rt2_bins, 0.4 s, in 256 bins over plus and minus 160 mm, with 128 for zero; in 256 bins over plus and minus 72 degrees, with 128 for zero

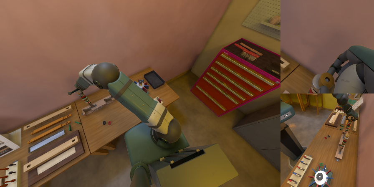R 577 472 293, -9 29 -95, 95 31 0, 12, tips 17 27 107, 17 65 108, 6 43 64. Base. Camera 6 149 978, 50 -18 -84, -33 -94 0

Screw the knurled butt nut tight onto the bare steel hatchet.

0 128 128 128 138 131 118 217 128 124 130 127 135 130 128 128 129 128 128 128
